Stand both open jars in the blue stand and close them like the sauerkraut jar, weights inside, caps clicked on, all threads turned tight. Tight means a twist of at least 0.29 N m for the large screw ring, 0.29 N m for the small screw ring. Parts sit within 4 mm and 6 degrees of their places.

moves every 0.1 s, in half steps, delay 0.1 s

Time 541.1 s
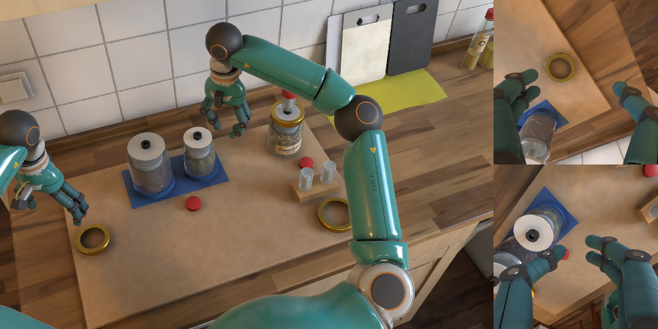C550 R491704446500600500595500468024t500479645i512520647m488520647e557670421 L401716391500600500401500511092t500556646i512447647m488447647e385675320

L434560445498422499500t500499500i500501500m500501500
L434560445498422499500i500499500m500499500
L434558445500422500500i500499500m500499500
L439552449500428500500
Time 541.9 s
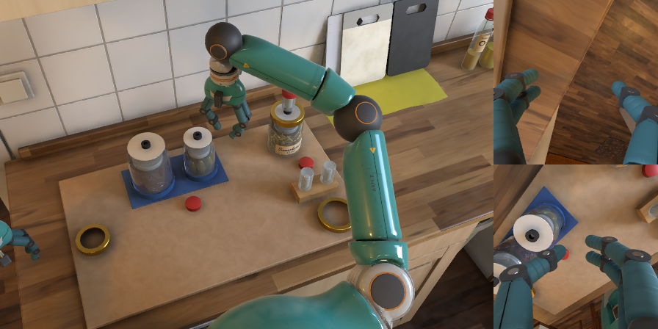C550 R491703446500600500595500468024t500479645i512520647m488520647e556670421 L378736373500600501431501427091t500555646i512447647m488447647e379689298

L498500499500498500500
hold
L500500500
B500499499
B500494497
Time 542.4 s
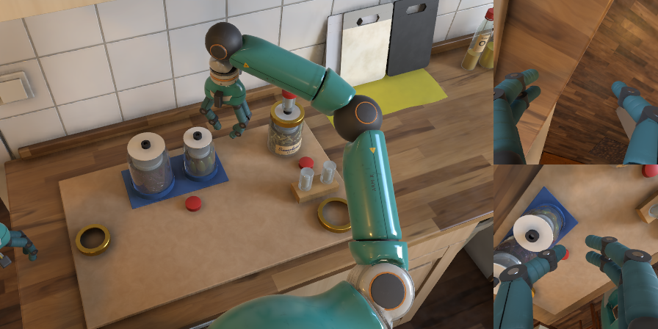C550 R491703446500600500595500468024t500479645i512520647m488520647e557670421 L378737373500600501432501427091t500555646i512447647m488447647e379689298

B500486494
B500479491
B500474488
B501470486
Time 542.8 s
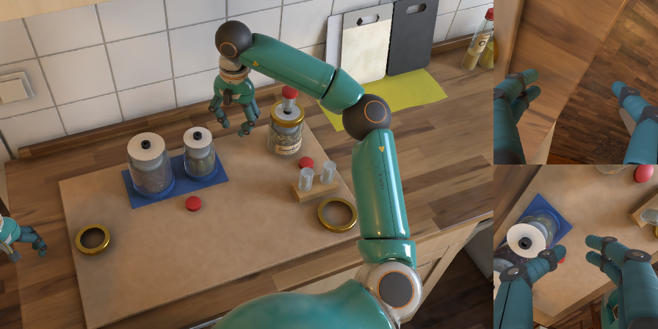C550 R500703449500600500594500466024t500479645i512520647m488520647e567670423 L385737378501600501430501428091t500555646i512447647m488447647e387689304

B501467485
B501467485
B500468486
B500470487
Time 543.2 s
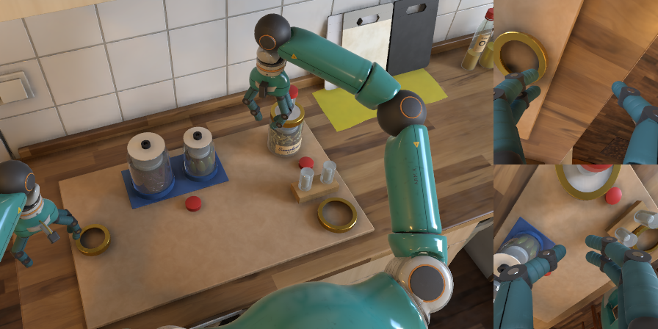C550 R520704455500600500592500462024t500479645i512520647m488520647e586670426 L402737389500600501427501431091t500555646i512447647m488447647e400689316

B500475488
B501480490
B501486494
B500492497
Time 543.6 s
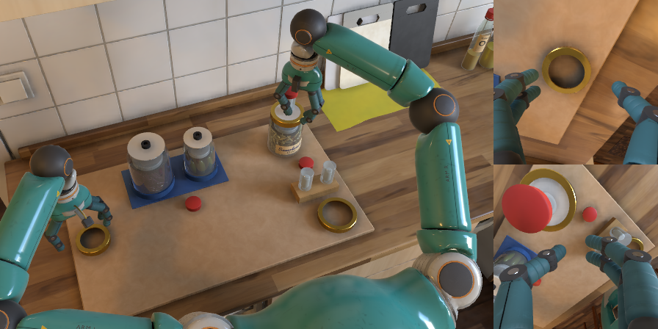C550 R534703459500600500591500459024t500479645i512520647m488520647e598670428 L415736397500600501425501434091t500555646i512447647m488447647e409689323

hold
hold
hold
hold
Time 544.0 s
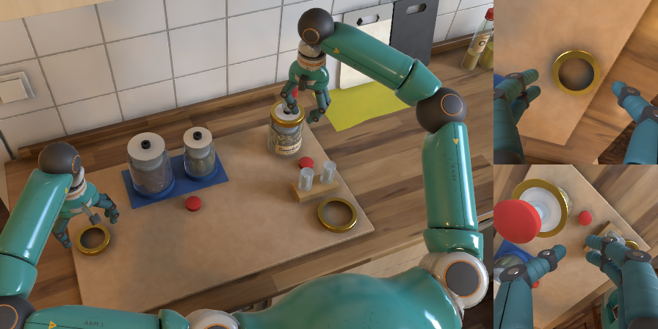C550 R535703459500600500591500458024t500479645i512520647m488520647e598670428 L415737398500600501425501434091t500555646i512447647m488447647e410689323

hold
hold
hold
R501488503
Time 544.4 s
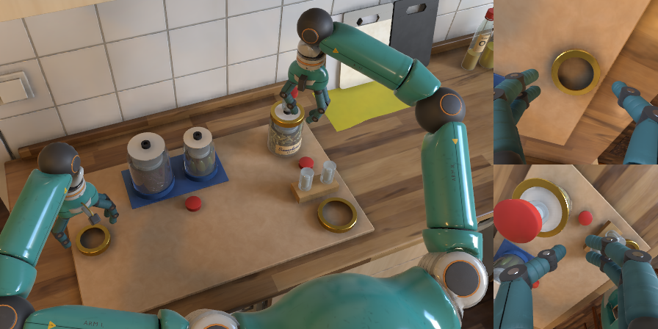C550 R536703459500600500591500458024t500479645i512520647m488520647e598670428 L416737398500600501425501434091t500555646i512447647m488447647e410689323

R506476506
R522468524
R539472542
R553490557
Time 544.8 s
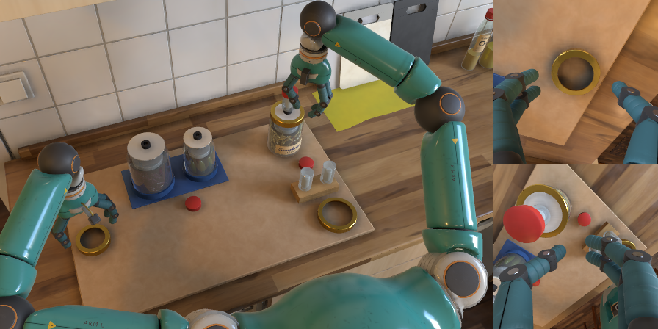C550 R539698463500600500591500458024t500479645i512520647m488520647e598669427 L416737398500600501425501434091t500555646i512447647m488447647e410689323

R560510563
R559524565
R553528559
R537522541
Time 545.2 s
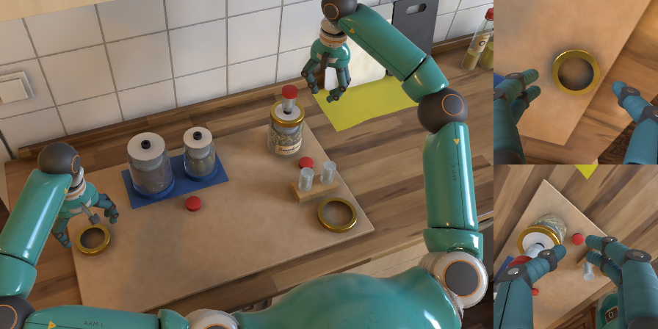C550 R551701476500600499591500458024t500479645i512520647m488520647e601673429 L416737398500600501425501434091t500555646i512447647m488447647e410689323

R524514524
R511506512
hold
hold
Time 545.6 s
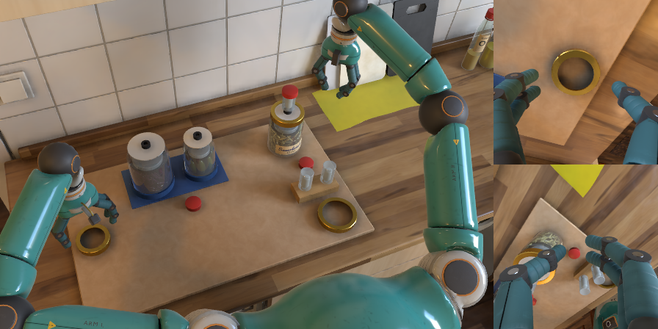C550 R556703481500600500591500458024t500479645i512520647m488520647e601674430 L416737398500600501425501434091t500555646i512447647m488447647e410689323

hold
L500514500t500495500i500504500m500504500
L502526501
L502534501t500495500i500504500m500505500
L499534502i500505500m500505500
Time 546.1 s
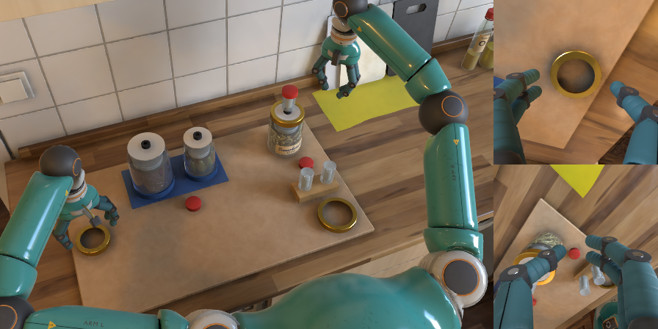C550 R556703481500600500591500458024t500479645i512520647m488520647e601674430 L416740398500600501425501434084t500551646i512450647m488450647e409689323

L500530500m500505500
L500522500t500498500i500505500m500505500
L500514500t500497500i500505500m500505500
Lt500497500i500505500m500505500
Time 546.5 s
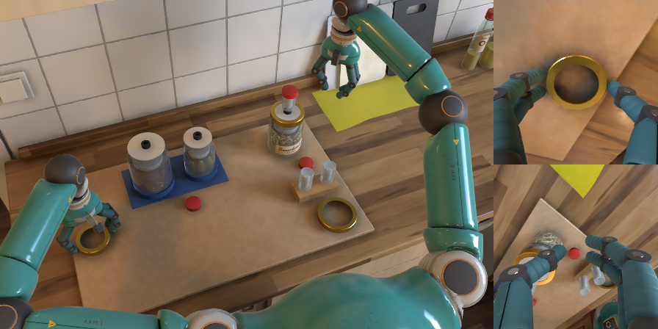C550 R556703481500600500591500458024t500479645i512520647m488520647e601674430 L416746398500600501425501434077t500549646i512454647m488455647e409690323

Lt500497500i500505500m500505500
Lt500501500i500505500m500501500
Li500505500
Lt500497500i500501500m500502500
Lt500490499i500504499m500507499
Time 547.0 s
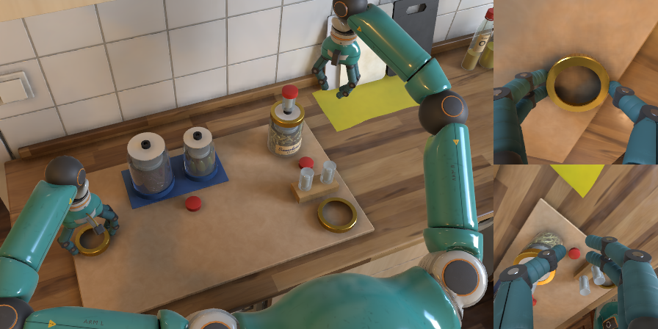C550 R556703481500600500591500458024t500479645i512520646m488520647e601674430 L416746398500600501425501434072t500548646i512459647m488458647e409690323

Lt500484499i500508499m500511499
Lt500484499i500511499m500511499
Lt500484499i500512499m500513499
L500496500i500513499
L500486500
L504470501
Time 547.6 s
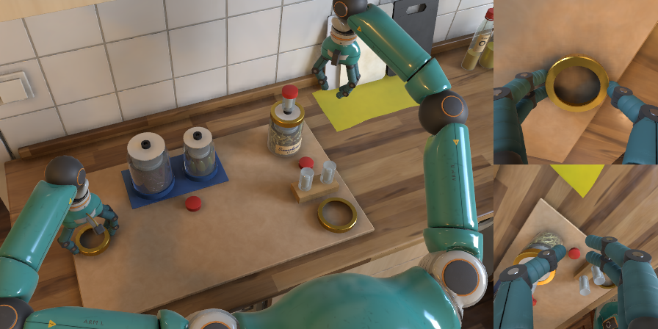C550 R556703481500600500591500458024t500479645i512520647m488520647e601674430 L416746398500600501425501434069t500546645i512460647m488459647e409690323

L518452508500498500500
L537438516
L555430526500496500500
L567426534500496500500
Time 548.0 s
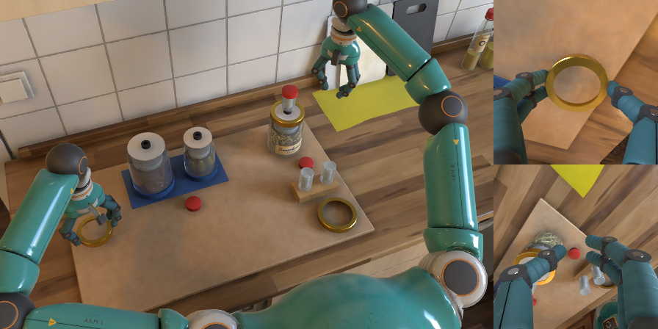C550 R556703481500600500591500458024t500479645i512520646m488520647e601674430 L421735400500600501426501433069t500546645i512460647m488459647e410687328

L572428538500496500500e519458559
L575432541498496499500
L576438545500496500500
L574442551500496500500
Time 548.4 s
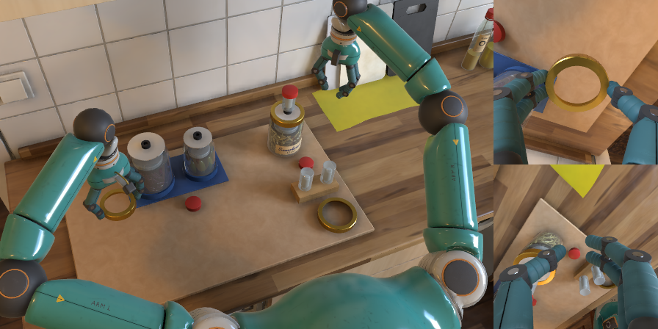C550 R556703481500600500591500458024t500479645i512520646m488520647e601674430 L437719409500600501428501431069t500546645i512460647m488459647e415677341

L573446559500496500500
L574450565500496500500
L569460572500496500500e558460575
L567468578500496500500
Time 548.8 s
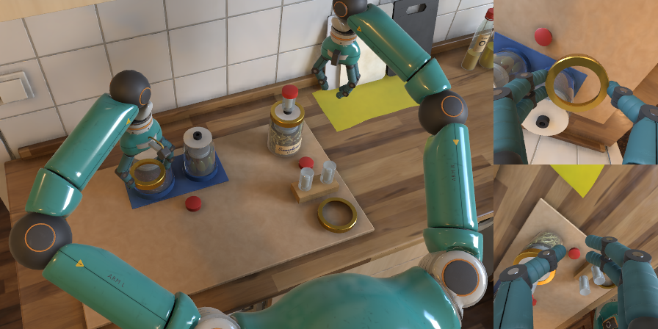C550 R556703481500600500591500458024t500479645i512520646m488520647e601674430 L454708422500600500430500429069t500546645i512460647m488459647e426669358

L563480585500494500500
L559494590
L553514590503496499500
L545528584502496501500
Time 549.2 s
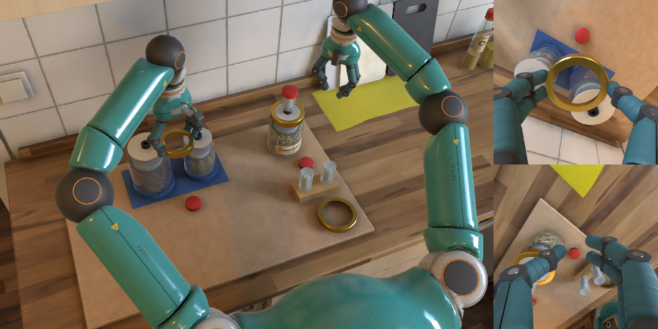C550 R556703481500600500591500458024t500479645i512520646m488520647e601674430 L469705443501600500433500426069t500546645i512460647m488459647e442666376

L531530560502496501500
L519524538
L507514517
hold
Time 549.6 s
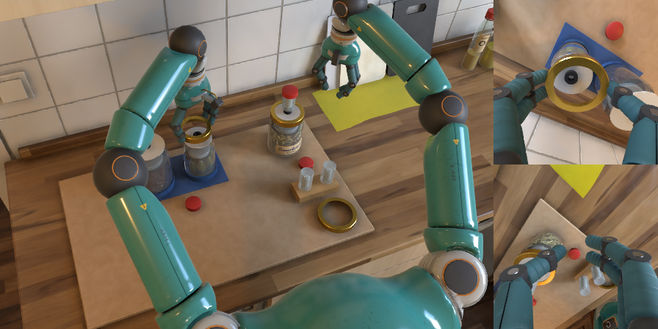C550 R556703481500600500591500458024t500479645i512520646m488520647e601674430 L474711453500600500434500425069t500546645i512460647m488459647e449669384

hold
hold
L501508503
L501518504
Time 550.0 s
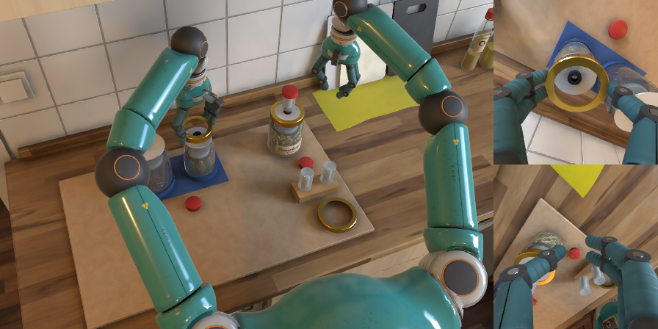C550 R556703481500600500591500458024t500479645i512520647m488520647e601674430 L474711453500600501434501425069t500546645i512460647m488459647e449669384

L501524504
L499520502
L500510500
hold
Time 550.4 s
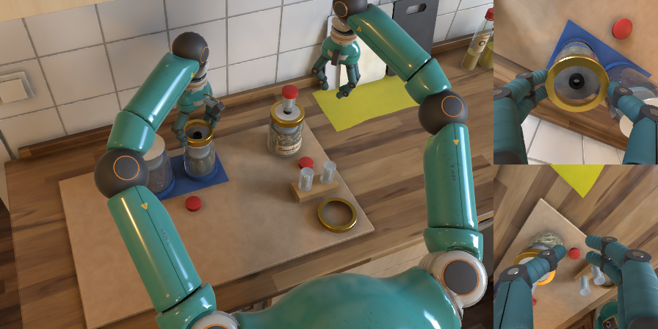C550 R556703481500600500591500458024t500479645i512520646m488520647e601674430 L474715453500600501434501425069t500546645i512460647m488459647e448671384

hold
L502508501
L502516501
L500520500
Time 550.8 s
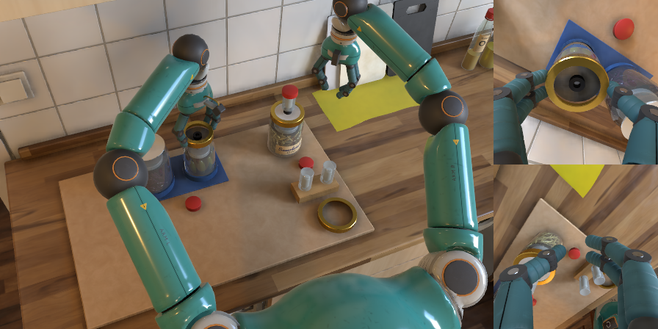C550 R556703481500600500591500458024t500479645i512520646m488520647e601674430 L474717454500600501434501425069t500546645i512460647m488459647e447671384

L500518500
L500512500
hold
hold
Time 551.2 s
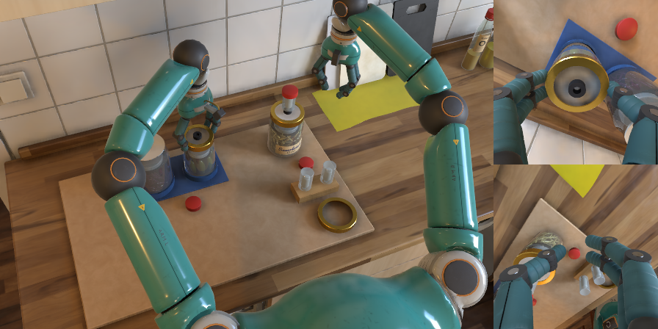C550 R556703481500600500591500458024t500479645i512520647m488520647e601674430 L474719453500600501434501425069t500546645i512460647m488459647e446672384

L500504500500542500500
L500504500500586500500
L500504500499602502500e499508504
L500504500499604502500
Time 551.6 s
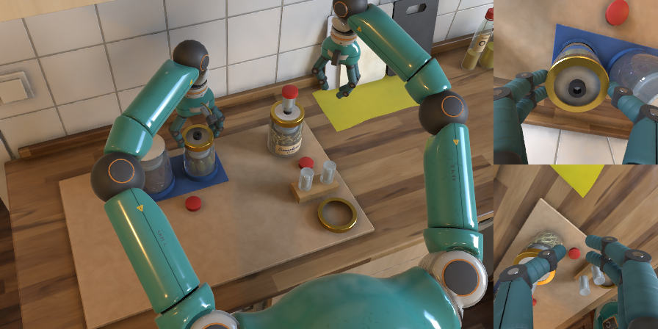C550 R556703481500600500591500458024t500479645i512520647m488520647e601674430 L474719453501600501406501465069t500546645i512460647m488459647e446674385

L500504500500606500500
L500504500500606500500
L500504500502604501500
L500504500501604503500
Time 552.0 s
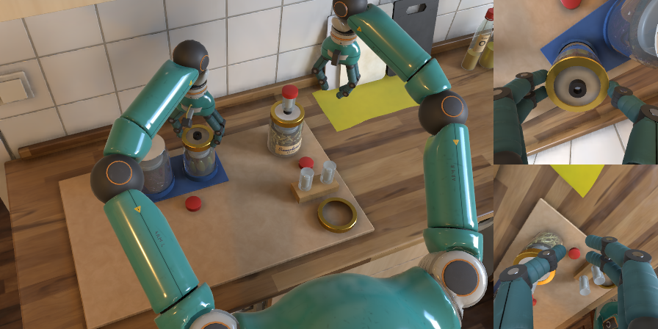C550 R556703481500600500591500458024t500479645i512520647m488520647e601674430 L474719453501600501409500540069t500546645i512460647m488459647e445676385

L499504502499606502500
L501504503499606502500e501508504
L502504501502606501500
L502504501502606501500
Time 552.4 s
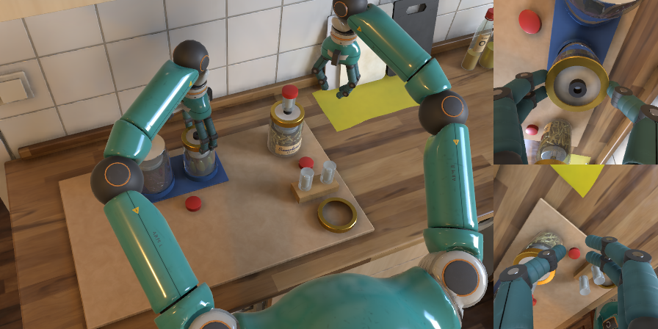C550 R556703481500600500591500458024t500479645i512520646m488520647e601674430 L474719453501600501473500596069t500546645i512460647m488459647e444678386

L501504503502604501500
L501504503502604501500
L499504502502606501500
L501504503502606501500e499504502
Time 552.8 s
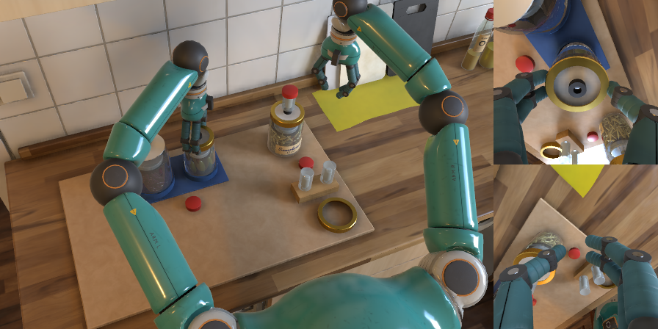C550 R556703481500600500591500458024t500479645i512520646m488520647e601674430 L474720453501600500539499592069t500546645i512460647m488459647e443681387

L501502503502606501500
L501502503502604501500
L501504503502604501500
L502504501502604501500
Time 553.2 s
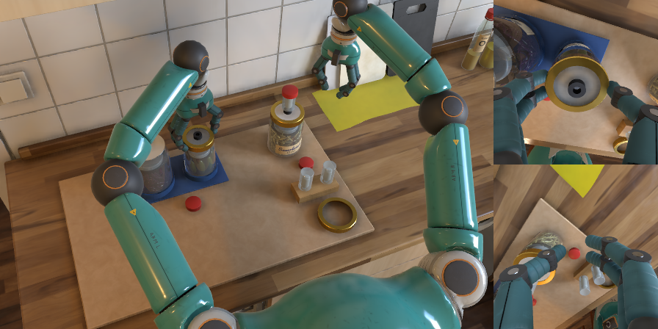C550 R556703481500600500591500458024t500479645i512520647m488520647e601674430 L474720453500600501595500530069t500546645i512460647m488459647e444682388

L502502501501606498500
L499502502501606498500
L499504502500604500500e499504502
L499504502500602500500
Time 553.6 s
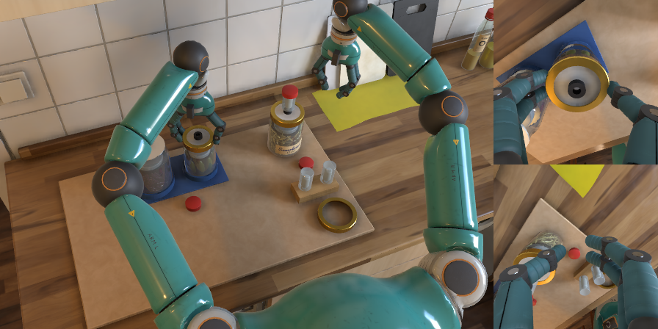C550 R556703481500600500591500458024t500479645i512520646m488520647e601674430 L474720453500600501589501454069t500546645i512460647m488459647e443684388

L500502500500604500500e501492498
L500502500500604500500
L500504500500604500500
L501504503500604500500
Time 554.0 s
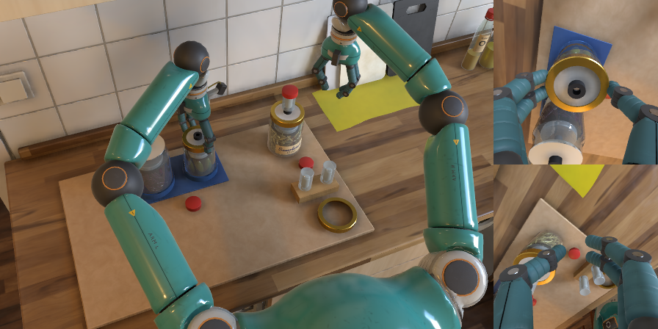C550 R556703481500600500591500458024t500479645i512520646m488520647e601674430 L474720453500600501541501409069t500546645i512460647m488459647e443684388

L501502503500604500500e501504503
L499502502500594500500
L500502500500560500500
hold
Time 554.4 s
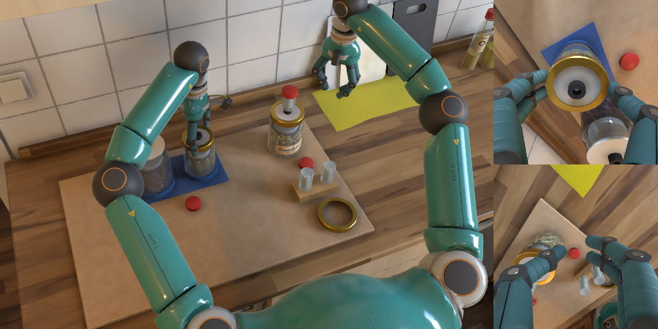C550 R556703481500600500591500458024t500479645i512520647m488520647e601674430 L474720454500600501478501403069t500546645i512460647m488459647e443684388

hold
hold
L500502500500502500500t500492500i500506500m500507500
L500502500500504500500t500501500i500501500m500501500
Lt500502500i500499500m500499500
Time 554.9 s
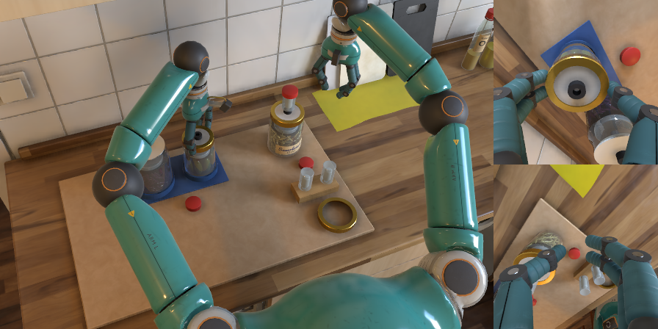C550 R556703481500600500591500458024t500479645i512520647m488520647e601674430 L474720454501600501475501403070t500546646i512460647m488459647e443685388

Lt500503500i500497500m500497500
Lt500503500i500496500m500496500
Lt500507500i500489500m500490500
Li500489500m500490500
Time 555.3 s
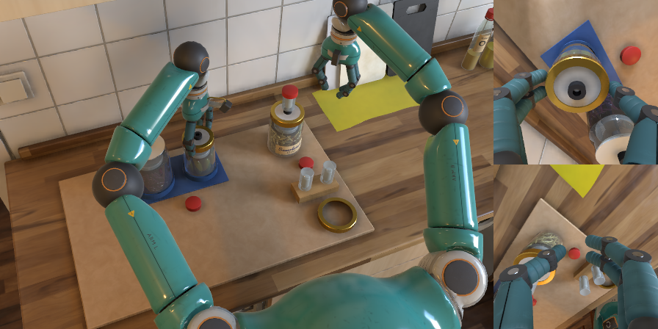C550 R556703481500600500591500458024t500479645i512520646m488520647e601674430 L474720454500600501474501403077t500550646i512456647m488456647e443685389

Lt500504500
hold
hold
hold
hold
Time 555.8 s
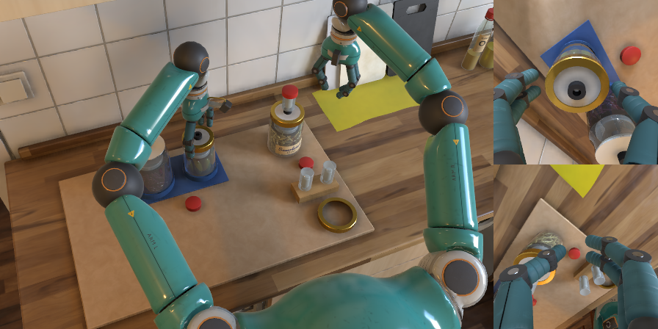C550 R556703481500600500591500458024t500479645i512520647m488520647e601674430 L474720454500600501474501403091t500554646i512447647m488447647e443685388

L500484500t500502500i500498500m500498500
L500466500t500509500i500491500m500491500
L509458497500490500500i500492500
L522462490498478499500
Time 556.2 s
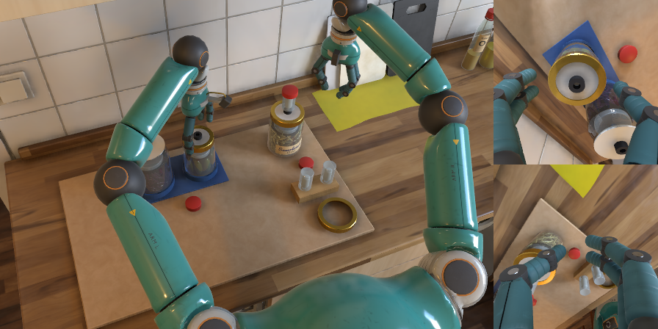C550 R556703481500600500591500458024t500479645i512520647m488520647e601674430 L475714453501600501477501403104t500561646i512440647m488440647e445682389

L548474480500456500500e515464492
L575490467500436500500e515462492
L591500460498424499500e516474497
L595510459498418499500e520482502
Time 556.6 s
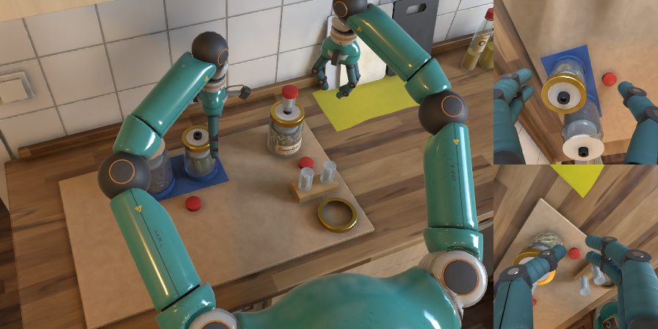C550 R556703481500600500591500458024t500479645i512520647m488520647e601674430 L492711446500600501527501404108t500563646i512439647m488438647e449675388

L595516459500416500500
L597520460500416500500
L595522459498416499500
L595524459499416497500
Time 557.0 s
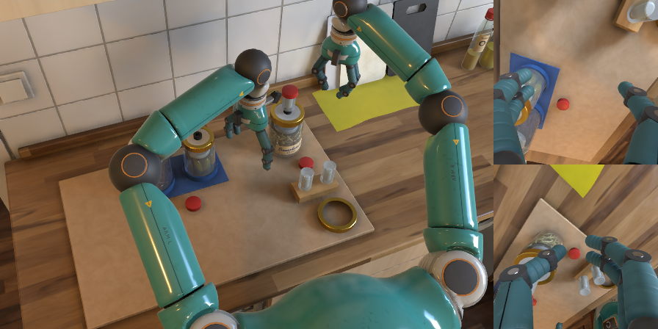C550 R556703481500600500591500458024t500479645i512520646m488520647e601674430 L510715438500600500573501432108t500563646i512439647m488438647e455672389

L594528461501416498500
L592530462500418500500
L592534460498416499500
L592534462500416500500
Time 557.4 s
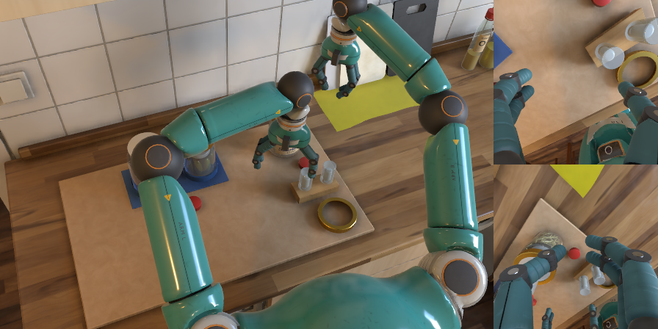C550 R556703481500600500591500458024t500479645i512520647m488520647e601674430 L531722429500600500599500488108t500563646i512439647m488438647e466669392

L590540462500416500500
L587542463501418498500e566482502
L582544465501420498500e566488502
L573542469500426500500e561500507
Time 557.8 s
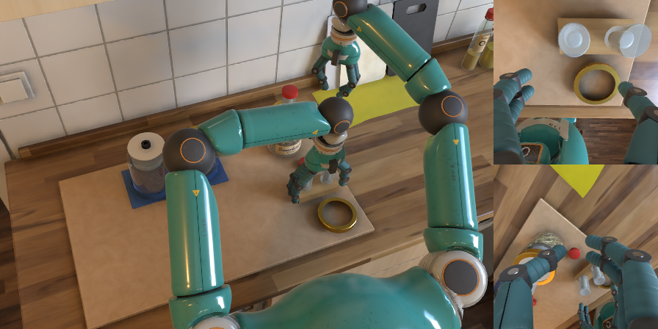C550 R556703481500600500591500458024t500479645i512520647m488520647e601674430 L550731421500600500588500547108t500563646i512439647m488438647e481666393

L553534477500446500500e546506508
L531522487500466500500e525510508
L514512494501484498500e508510507
hold
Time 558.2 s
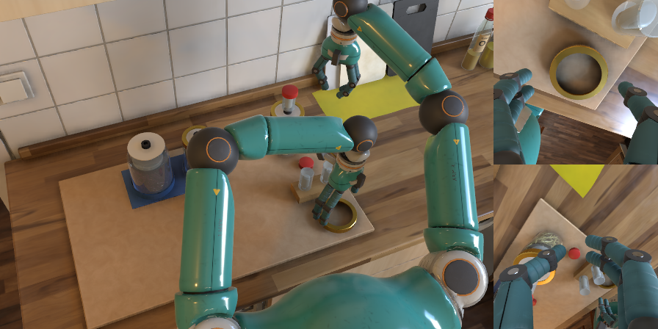C550 R556703481500600500591500458024t500479645i512520647m488520647e601674430 L558736417500600500572500570108t500563646i512439647m488438647e487667394

L500500500500500500500
hold
L500502500t500494500i500503500m500503500
L501512503t500493500i500504500m500504500
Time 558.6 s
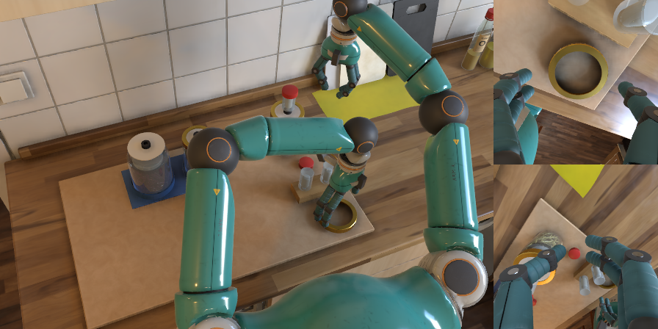C550 R556703481500600500591500458024t500479645i512520647m488520647e601674430 L558737417500600500571500570104t500561646i512440647m488439647e487667395

L504526501m500504500
L504534501t500498500i500504500m500504500
L504536501t500499500i500504500m500504500
L502530501i500504500m500504500
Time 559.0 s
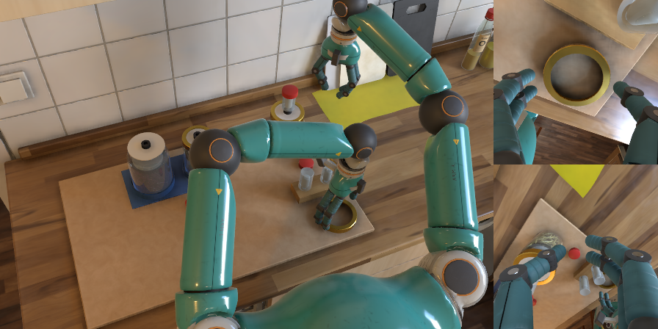C550 R556703481500600500591500458024t500479645i512520646m488520647e601674430 L559744418500600500572500570096t500557646i512444647m488444647e488671396

L500524500t500498500i500504500m500504500
L500514500t500497500i500504500m500504500
Lt500497500i500504500m500505500
Lt500497500i500504500m500505500
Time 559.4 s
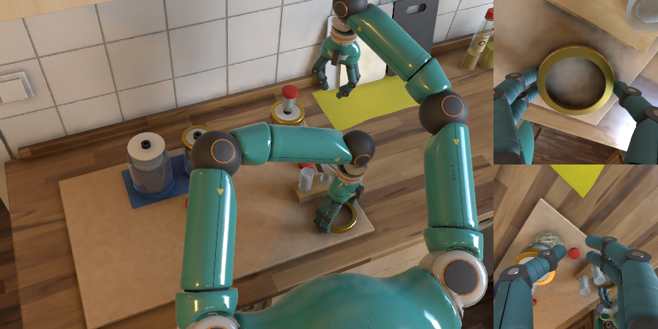C550 R556703481500600500591500458024t500479645i512520647m488520647e601674430 L559746418500600500572500570090t500555646i512448647m488449647e489672397

Lt500501500i500499500m500500499
Lt500495500i500504500m500503500
Lt500488500i500508500m500507500
Lt500484500i500512500m500511501
Lm500512500
L500496500t500484500i500514500m500514500
L500486500
